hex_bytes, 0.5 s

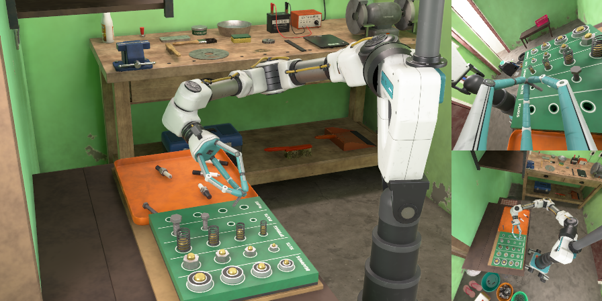R 36 711 1322, 57 40 -72, -60 80 -2, 5, tips 0 -9 199, 8 5 199, -8 4 199. Base. Camera 825, 0 41 91, 100 1 0

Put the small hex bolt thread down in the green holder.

7D07D2915A828C4BA8FFF800800800800800800800800800800800800
